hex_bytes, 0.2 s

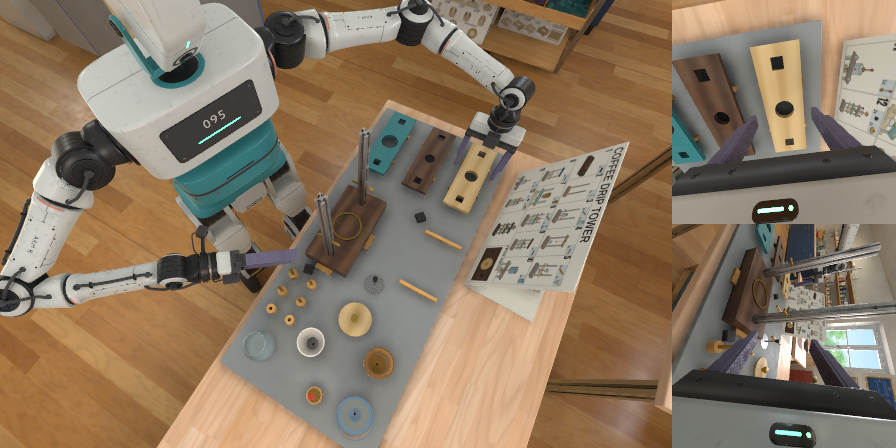R -150 798 268, 93 29 21, 33 -92 -20, 98. L 369 886 565, -8 99 -14, 87 0 -50, 100. Base. Camera 970, -4 91 40, 100 5 0

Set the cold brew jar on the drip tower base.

68E83E71685471EA5B3C980080080080080080038F800800800
